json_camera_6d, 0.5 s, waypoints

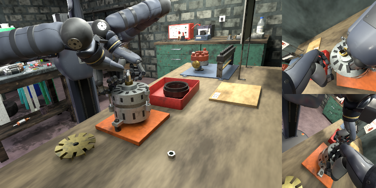R -104 -2 583, 9 92 37, 41 -38 83, 6, tips 17 32 107, 18 62 108, 6 43 74, -10 40 65, -21 39 60. L -31 -48 680, 9 92 37, -98 1 20, 5, tips 18 -32 106, 18 -61 108, 7 -44 74, -10 -41 66, -21 -40 59. Camera 345, -9 -92 -37
{"right": {"position": [-0.104, -0.002, 0.583], "rotation": [-0.907, -0.079, 0.415, 0.412, -0.377, 0.830], "gripper": 0.006, "thumb": [0.017, 0.032, 0.107], "index": [0.018, 0.062, 0.108], "middle": [0.006, 0.043, 0.074], "ring": [-0.010, 0.040, 0.065], "little": [-0.021, 0.039, 0.060]}, "left": {"position": [-0.031, -0.048, 0.680], "rotation": [-0.183, 0.383, -0.906, -0.979, 0.013, 0.203], "gripper": 0.005, "thumb": [0.018, -0.032, 0.106], "index": [0.018, -0.061, 0.108], "middle": [0.007, -0.044, 0.074], "ring": [-0.010, -0.041, 0.066], "little": [-0.021, -0.040, 0.059]}}

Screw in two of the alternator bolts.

{"right": {"position": [-0.104, -0.003, 0.585], "rotation": [-0.990, 0.124, -0.064, -0.105, -0.359, 0.927], "gripper": 0.006, "thumb": [0.017, 0.032, 0.107], "index": [0.018, 0.062, 0.108], "middle": [0.006, 0.043, 0.075], "ring": [-0.010, 0.040, 0.065], "little": [-0.021, 0.039, 0.060]}, "left": {"position": [-0.034, -0.048, 0.680], "rotation": [0.344, 0.327, -0.880, -0.935, 0.209, -0.287], "gripper": 0.006, "thumb": [0.018, -0.032, 0.106], "index": [0.018, -0.061, 0.108], "middle": [0.007, -0.044, 0.074], "ring": [-0.010, -0.040, 0.066], "little": [-0.021, -0.040, 0.059]}}
